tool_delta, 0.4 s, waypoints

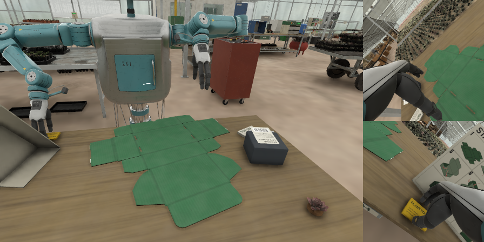R -541 441 647, -1 100 0, 18 0 -98, 41, tips 15 18 124, 21 74 125, 4 74 125. L 76 223 716, 0 100 0, -23 0 97, 96, tips 15 12 123, 21 -106 124, 4 -106 125. Base. Camera 1287, 2 49 87, 100 -3 0

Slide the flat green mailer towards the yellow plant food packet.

R500500479500501500525t500488500i500513500m500513500 L500500500 B500500500
